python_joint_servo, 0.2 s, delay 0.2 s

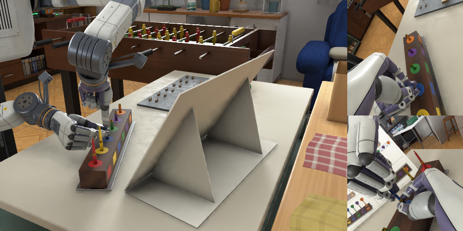R joints -3 4 -49 109 -55 -45 135, 476 82 73, 61 74 -28, 77 -64 0, 0, tips 15 37 125, 16 56 125, 7 44 64, -10 42 57, -22 41 52. L joints 93 12 -112 79 114 -104 -154, 478 85 107, 0 0 -100, 79 -62 0, 0, tips 16 -37 125, 16 -55 126, 7 -45 62, -10 -43 56, -22 -42 51. Torso joints 656. Base. Camera 1098 -397 448, -58 71 -40, 78 63 0
right.servo_j([-0.054, 0.077, -0.847, 1.903, -0.959, -0.784, 2.361])
right.gripper.move(0.000)
right.move_thumb(0.015, 0.037, 0.125)
right.move_index(0.016, 0.056, 0.125)
right.move_middle(0.007, 0.044, 0.064)
right.move_ring(-0.010, 0.042, 0.057)
right.move_little(-0.022, 0.041, 0.052)
left.servo_j([1.627, 0.202, -1.946, 1.376, 1.986, -1.807, -2.681])
left.gripper.move(0.000)
left.move_thumb(0.016, -0.037, 0.125)
left.move_index(0.016, -0.055, 0.126)
left.move_middle(0.007, -0.045, 0.062)
left.move_ring(-0.010, -0.043, 0.056)
left.move_little(-0.022, -0.042, 0.051)
torso.move(0.656)
base.move(0.000, 0.000, 0.000)

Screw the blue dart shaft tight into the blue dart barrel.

right.move_thumb(0.016, 0.044, 0.122)
right.move_index(0.017, 0.049, 0.123)
right.move_ring(-0.011, 0.043, 0.057)
right.move_little(-0.021, 0.041, 0.053)
left.servo_j([1.628, 0.201, -1.946, 1.376, 1.986, -1.807, -2.680])
left.gripper.move(0.006)
left.move_thumb(0.015, -0.033, 0.125)
left.move_index(0.016, -0.061, 0.125)
left.move_middle(0.007, -0.044, 0.067)
left.move_ring(-0.010, -0.041, 0.060)
left.move_little(-0.022, -0.041, 0.054)
